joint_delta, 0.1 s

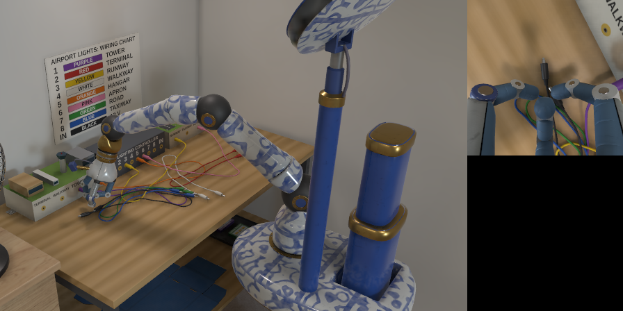R joints -27 43 -12 73 28 56 67, 614 273 35, 10 31 -95, 49 -84 -22, 21, tips 0 -18 132, 16 8 133, 17 -10 96. Torso joints 393. Base. Camera -513 1217 960, 49 -74 -46, -82 -57 4

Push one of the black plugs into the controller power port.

R507513510489499504474501t500499501i500500500m500500500 B500500500
